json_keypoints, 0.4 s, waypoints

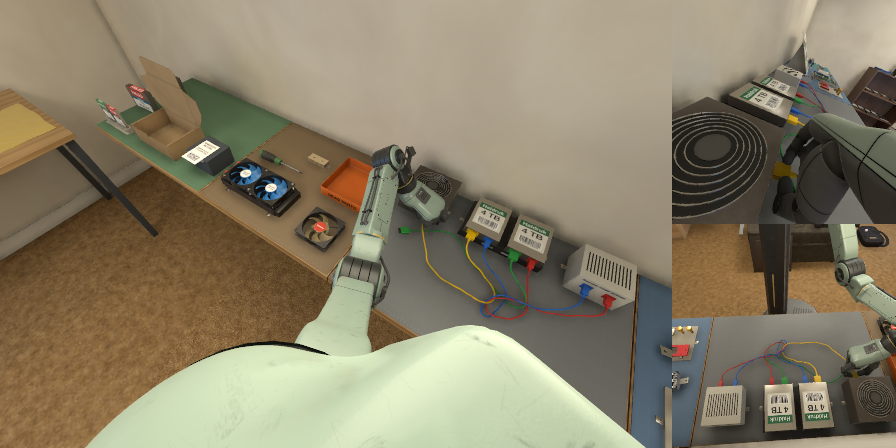R 302 -628 38, 0 -26 -97, -99 -16 4, 7, tips 18 37 128, 24 74 132, 8 54 76, -13 52 67. Base. Head -42 54. Camera 84 -47 743, 44 -39 -80, -66 -75 0
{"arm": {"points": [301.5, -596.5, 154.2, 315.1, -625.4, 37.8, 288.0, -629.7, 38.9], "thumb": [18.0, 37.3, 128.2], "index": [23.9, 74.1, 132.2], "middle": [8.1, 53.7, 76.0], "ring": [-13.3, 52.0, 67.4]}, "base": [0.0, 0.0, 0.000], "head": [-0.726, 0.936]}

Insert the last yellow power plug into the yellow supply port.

{"arm": {"points": [302.9, -599.0, 151.0, 315.2, -632.8, 36.2, 295.3, -634.2, 36.2], "thumb": [26.0, 62.3, 114.2], "index": [29.3, 47.0, 114.2], "middle": [8.1, 53.7, 76.1], "ring": [-13.3, 52.0, 67.5]}}
